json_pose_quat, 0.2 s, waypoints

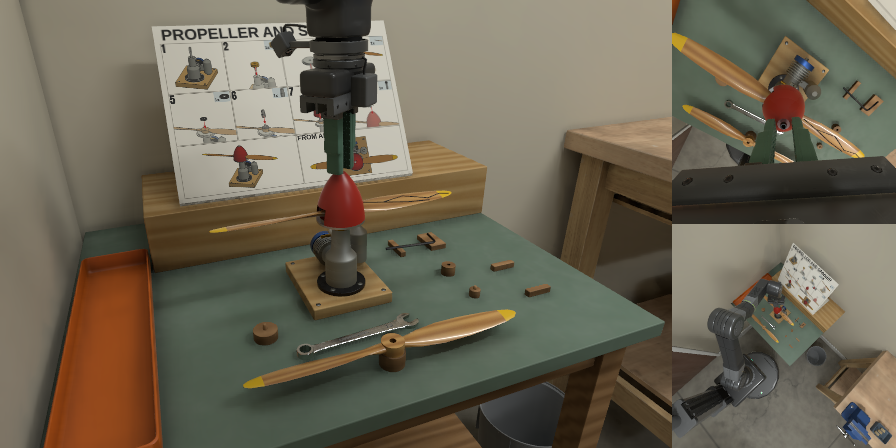R 585 193 206, 0 0 -100, 64 -77 0, 18. Base. Camera 17 411 396, 85 -32 -42, -35 -94 -1
{"arm": {"position": [0.585, 0.193, 0.206], "rotation": [0.002, 0.940, 0.340, 0.000], "gripper": 0.018}, "base": [0.000, 0.000, 0.000]}

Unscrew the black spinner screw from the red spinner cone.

{"arm": {"gripper": 0.000}}
